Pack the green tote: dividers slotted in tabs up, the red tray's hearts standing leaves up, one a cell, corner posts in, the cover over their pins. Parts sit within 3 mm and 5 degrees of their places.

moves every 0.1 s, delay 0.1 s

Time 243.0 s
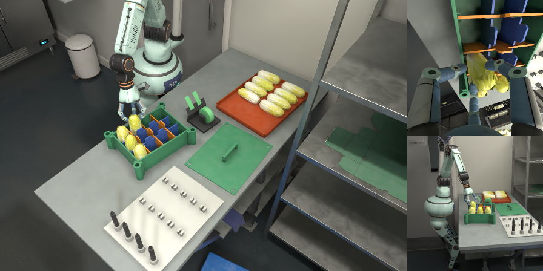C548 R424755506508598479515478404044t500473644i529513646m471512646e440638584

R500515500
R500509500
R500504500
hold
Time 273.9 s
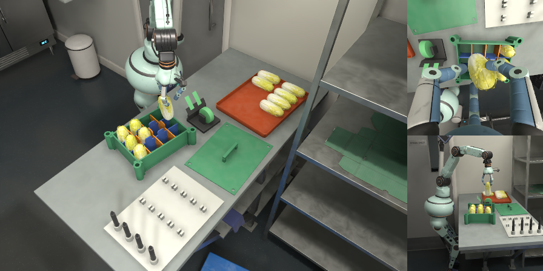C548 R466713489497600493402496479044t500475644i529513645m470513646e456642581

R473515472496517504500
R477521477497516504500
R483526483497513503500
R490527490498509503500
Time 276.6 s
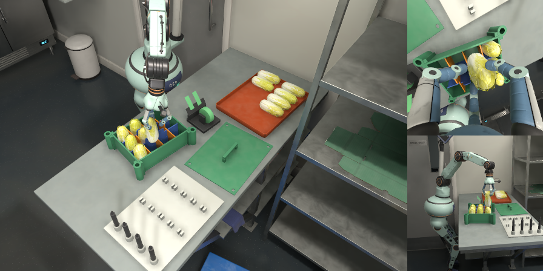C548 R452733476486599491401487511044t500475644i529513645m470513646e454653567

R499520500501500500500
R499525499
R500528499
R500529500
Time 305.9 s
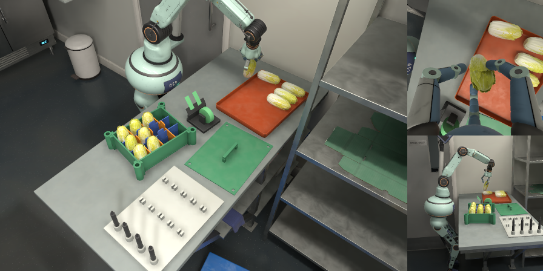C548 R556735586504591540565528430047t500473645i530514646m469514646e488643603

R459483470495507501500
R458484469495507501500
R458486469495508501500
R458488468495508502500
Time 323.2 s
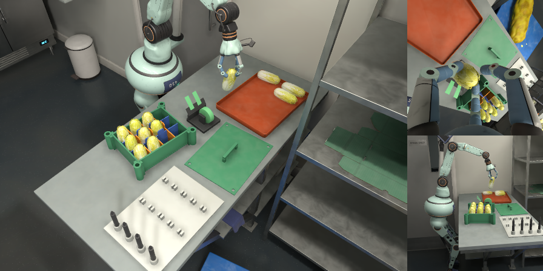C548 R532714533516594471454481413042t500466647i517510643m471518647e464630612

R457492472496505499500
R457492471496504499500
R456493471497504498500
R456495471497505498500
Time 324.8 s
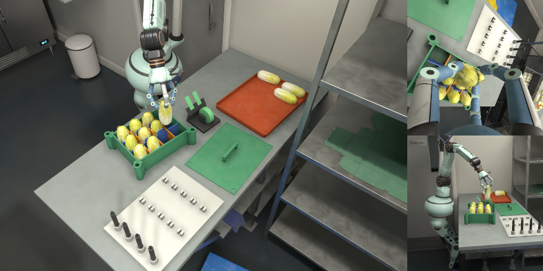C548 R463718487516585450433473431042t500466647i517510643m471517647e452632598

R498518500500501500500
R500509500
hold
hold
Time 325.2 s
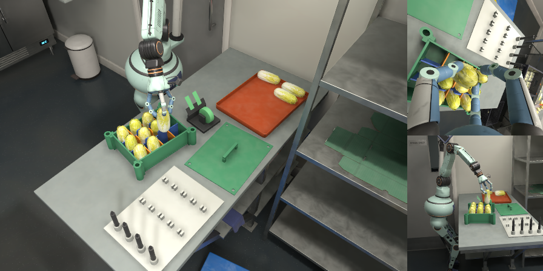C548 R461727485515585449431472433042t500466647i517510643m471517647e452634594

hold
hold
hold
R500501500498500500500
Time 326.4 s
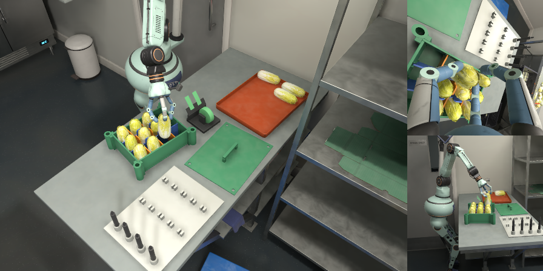C548 R461737485516579442431467436042t500466647i517510643m471517647e452635592

R500529500
R500528500
R500527501
R500521500
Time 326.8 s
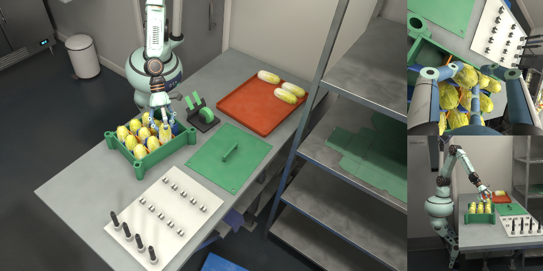C548 R461750485516580442431467436042t500466647i517510643m471517647e452639584

R500514500
R500508501
R500505501
hold
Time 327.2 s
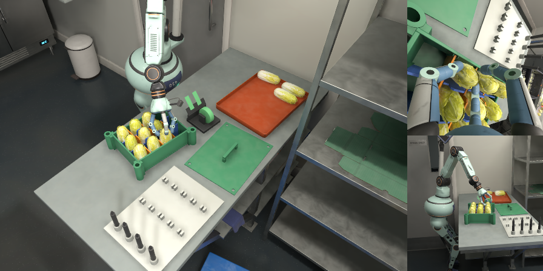C548 R461756485516579441431467436042t500466647i517510643m471517647e452642580

hold
hold
Rt500508498m507489497
R500502499t500502499m502496499
Rt500499500i501501500m499500500
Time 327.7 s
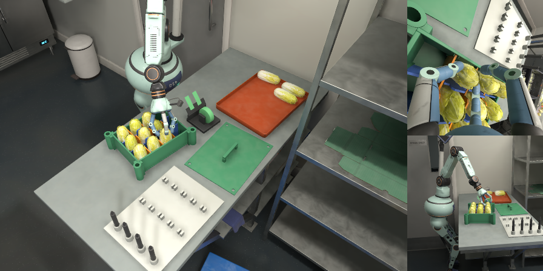C548 R461757486517579441431467436042t500467647i517510643m472519647e452642580

Rt500496500i503502500m497501500
Rt500494500i505503500m495501500
Rt500494500i511507502m494500500
Ri512507503
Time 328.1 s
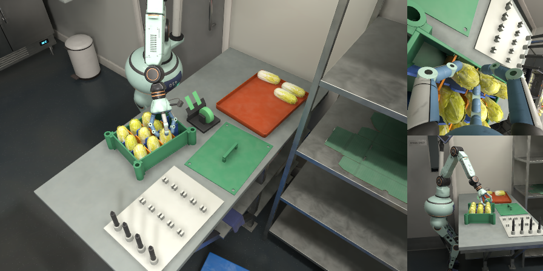C548 R461757485516579442431467436048t500463646i520511643m469521647e452642580

Rt500500501i510506503m499499500
Rt500501500
Rt500502500i503502501
hold
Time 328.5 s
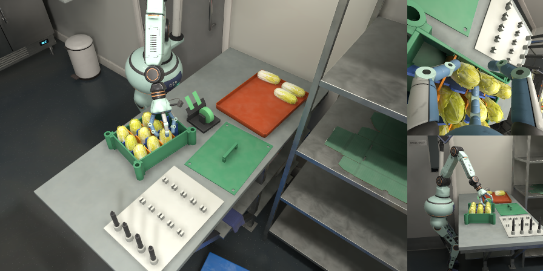C548 R461757485516579441431467436061t500460647i531518646m466520647e452642580

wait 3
R500494500
R501487500
R504477501501499500500
R509469504502498500500t500497500i503502500m498501500
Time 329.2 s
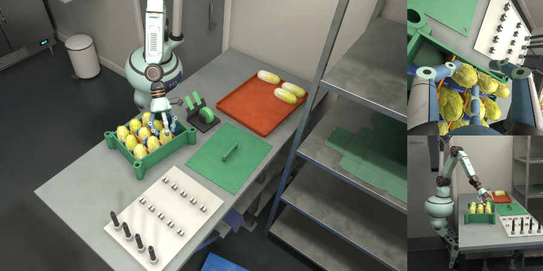C548 R461755485517579441431467436061t500462647i533519647m466520647e452641581

R519467509503498500500
R529471513503497499500
R538478516504496499500
R543485518505495499500
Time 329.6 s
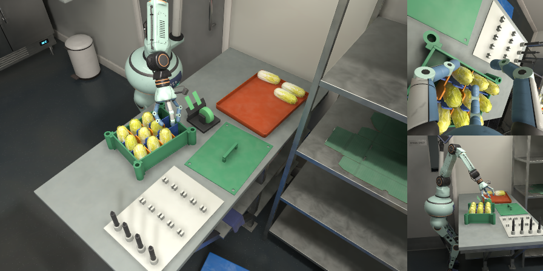C548 R469741489519581445433470432065t500459647i535520647m465521647e454636591

R546489519505495499500
R547492520505496499500
R547494521505496499500
R548495520505495499500
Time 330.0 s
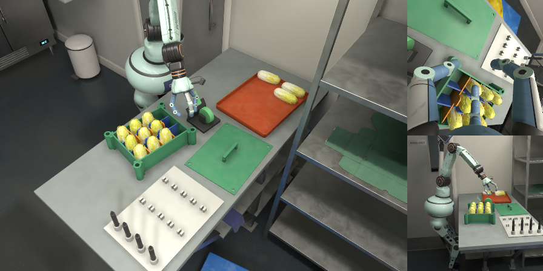C548 R485737496523584451437474427066t500459647i535521647m465521647e458634597

R548497521505495499500
R548499521505495499500
R548500521505495499500
R547500520505495499500
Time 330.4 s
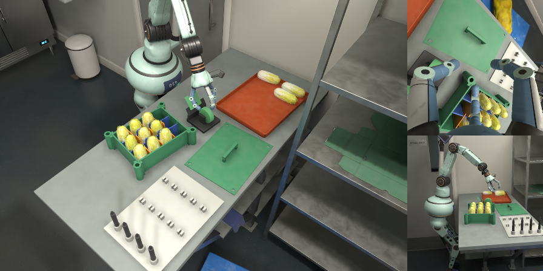C548 R509735506527587460442481420066t500459647i535521647m465521647e463634599

R547501520505495498500
R547502520505495498500
R547503521505495499500
R547503521505495499500
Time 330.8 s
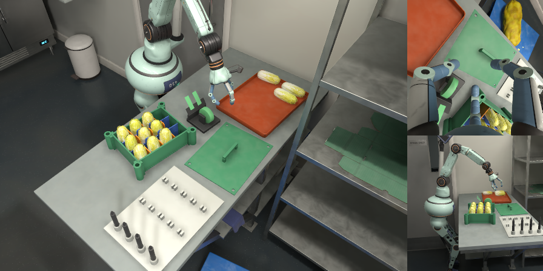C548 R529735516530590468448487415066t500459647i535521647m465521647e469636599

R547504521505495499500
R547505521505496498500
R548506522505496498500
R547507521505495499500
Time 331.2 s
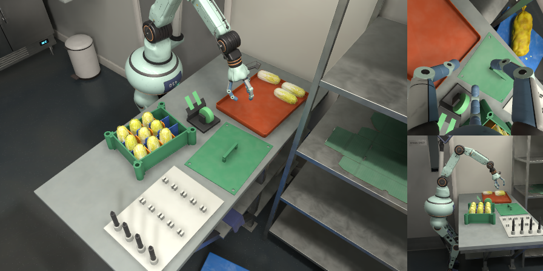C548 R550737525533591477454494412066t500459647i535521647m465521647e477640597

R548508521505495499500
R547509521505495499500
R547510522505495498500
R548511522505495498500
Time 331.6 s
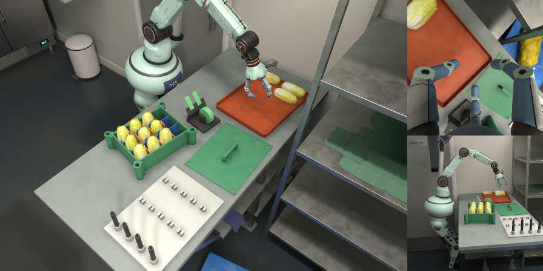C548 R568740533535592485459500409066t500459647i535521647m465521647e488647594

R545512521505495499500
R545513521505495499500
R544515521505495498500
R545518522505495498500
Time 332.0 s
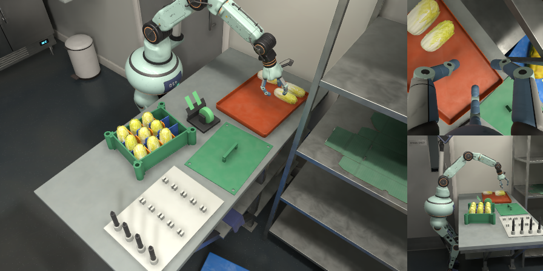C548 R591746544537593495467508406066t500459647i535521647m465521647e500657592

R542520521504496499500
R541523522504496499500
R537528520505495498500
R530531518505496498500
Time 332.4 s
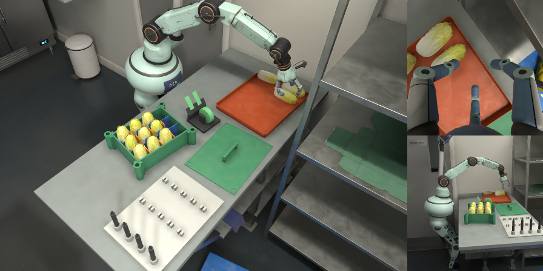C548 R607753553537593503472514405066t500459647i535521647m465521647e512673592

R521533515504497499500
R513528511502497499500
R505519506
R501510503
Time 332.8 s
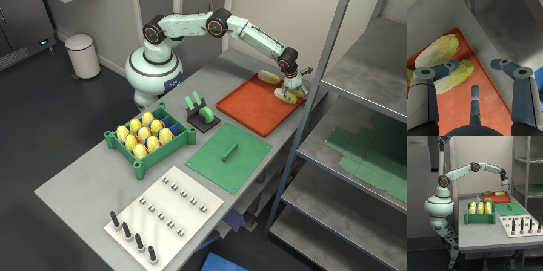C548 R619768561538592511479521405066t500459647i535521647m465521647e520688591

hold
R500501500
hold
hold
hold
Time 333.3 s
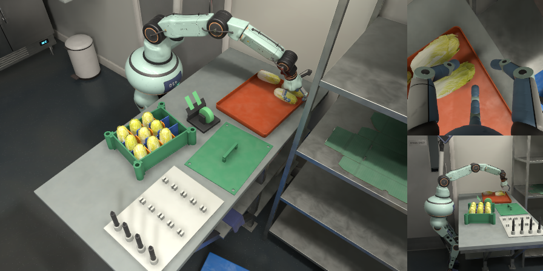C548 R620770562539592512479521404066t500459647i535521647m465521647e520689592

R500503501
R501508502
R501513504
R501517505
R500517505
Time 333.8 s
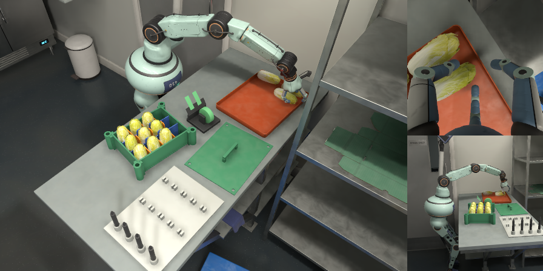C548 R620773562539592512479521404066t500459647i535521647m465521647e521690592

R500514504t500506500i495497500m505497500
R501509503t500512500i490494500m511494500
R500505502t500512500i490494500m511494500
R500502500t500502499i497498499m503498499
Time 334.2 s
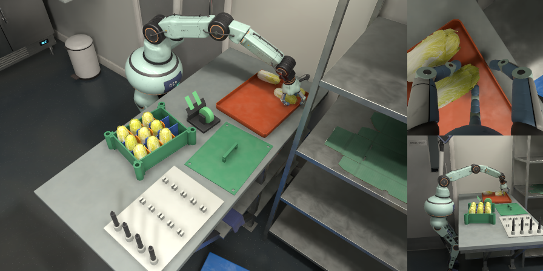C548 R620779564539592512479521404057t500464647i531518647m468519647e522692592

Rt500501499i499499499m503496498
Ri499500499m502495498
Rt500503499i499501500
Rm501496499
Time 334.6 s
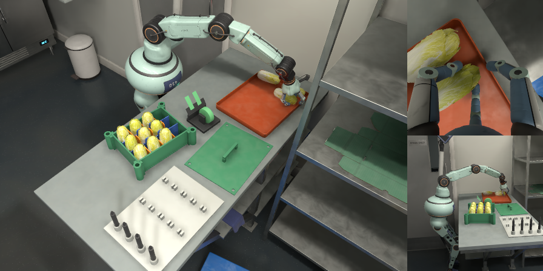C548 R620780564539591512479521404052t500465647i529516646m471518647e522692592

hold
hold
hold
R499498501499500501500
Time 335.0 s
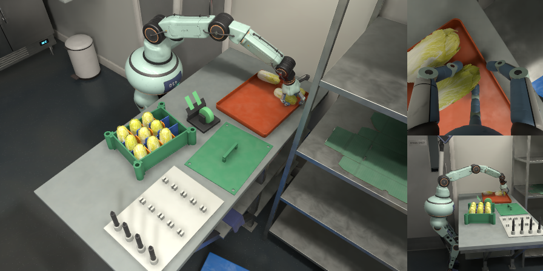C548 R620780564539591512479521404053t500465646i529516646m470518646e522692592

R497494501498500503500
R495490502496500506500i499499499m502495499
R494486503495500508500
R493483506494500510500
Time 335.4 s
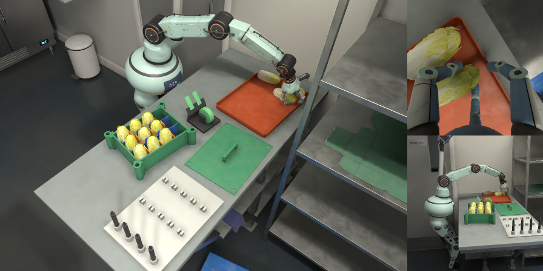C548 R618778565534594509478517404053t500465646i528517646m469518646e522691594

R493481510493500512500
R491479514492499514500
R490480517493499514500
R488481519496499512500
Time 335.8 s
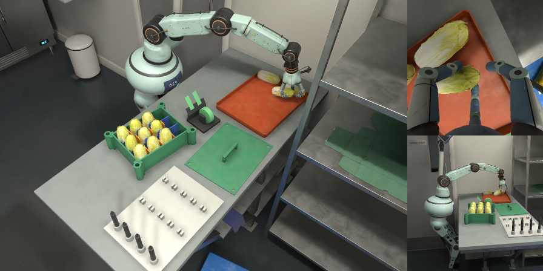C548 R615771567521598501477506403052t500465646i527515645m469517646e524689599

R485484519499499510500
R483486518502500507500
R482489517503500505500
R484492514503500504500
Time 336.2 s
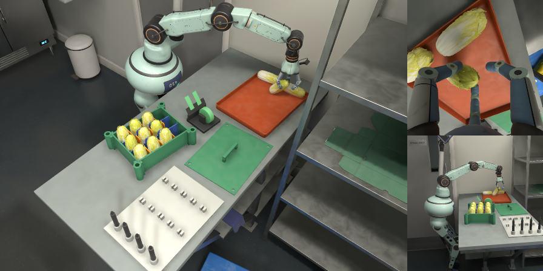C548 R608763576504600497478497402052t500465646i527515645m469517646e524685604

R489496510503500503500
R495499506
R498499502m503497499
hold
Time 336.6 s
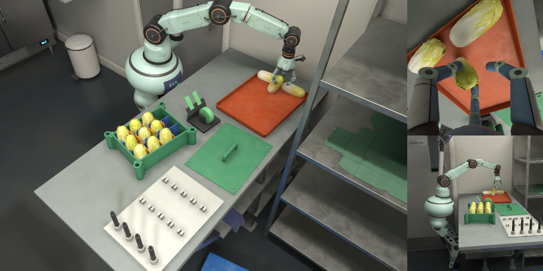C548 R603760581500600500479500402052t500465646i527515645m469517646e522679605

hold
R499500501499500499500t500504499i498499500m505496499
R498499502498500498500t500507498i494497498m509493497
R496498504496500497500t500508498i493496498m510493497
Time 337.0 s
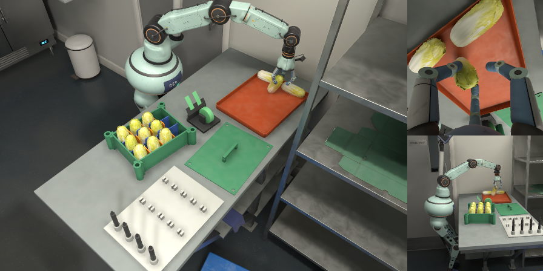C548 R603760581500600500479500402052t500465646i527515645m469518646e521678605

R495496505495500495500t500510498i493496498m511491497
R494491505495500494500
R492485504496501495500t500510498m509489497
R489475500497502497500
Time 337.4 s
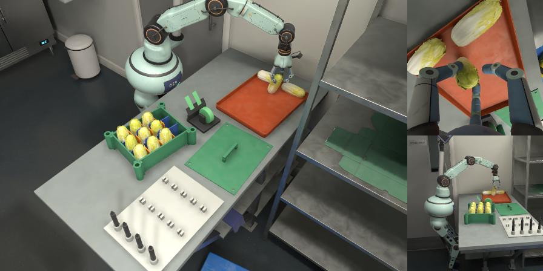C548 R601758583507599493478495403044t500467646i520511643m473519646e517668608

R485467496498503499500
R476464491498504499500
R469467487499505500500t500509497m508488496
R462470484499505500500
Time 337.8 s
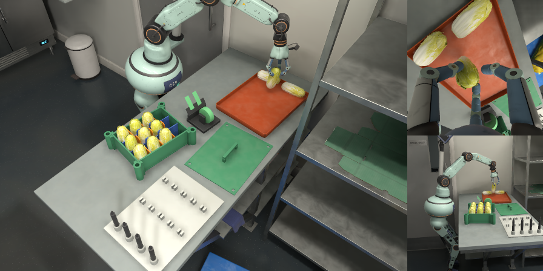C548 R594746581510599489474492404043t500467647i519511643m473519647e508657610

R459475482498505500500
R457479482498506500500
R456481482499506500500m507487496
R455483481499505500500
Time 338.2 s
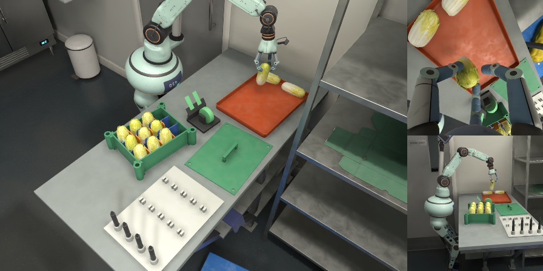C548 R577735573511598485466490406043t500467646i519511643m473519647e493644610

R455484481498505500500
R455486481498506500500
R455487481498506500500
R454487481498505500500
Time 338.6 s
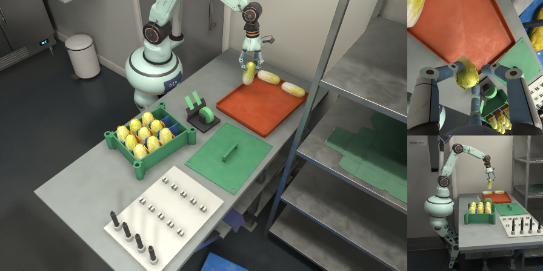C548 R560729566511598483460488409043t500467646i519511643m472518647e478635612

R454488481498505500500
R453489480498506500500
R453490480499506500500
R453491480499506500500
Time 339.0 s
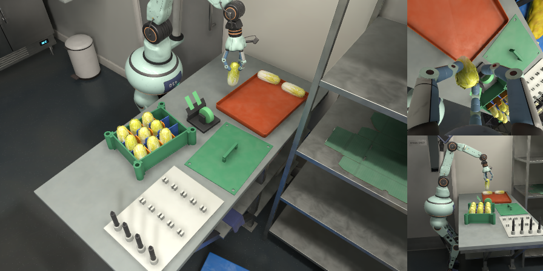C548 R540723558511597479452487413043t500467646i519511643m472518647e464629616

R453492480498506500500
R453492480498505500500
R453492480498505501500
R452493479498506501500
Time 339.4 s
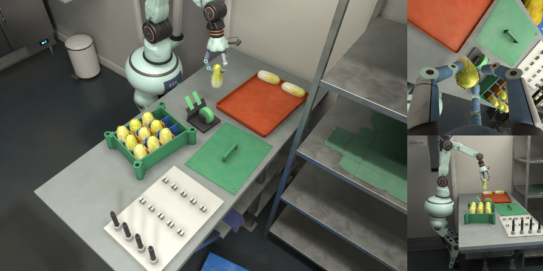C548 R517719548510597476444486418043t500467646i519511643m472518647e455627621

R452495480498506500500
R453495480498506500500
R453495480498506500500
R452497479498506500500
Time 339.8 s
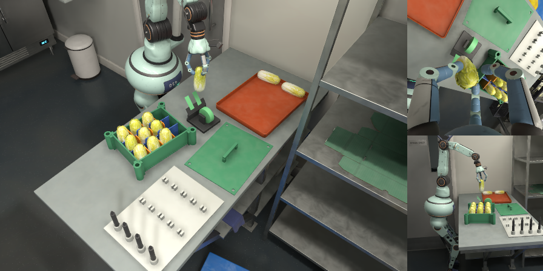C548 R496717539508596473437484424043t500467646i519511643m471518647e450626627

R453498480498505500500
R452499480498505500500
R452500479498506500500
R452503479498506501500
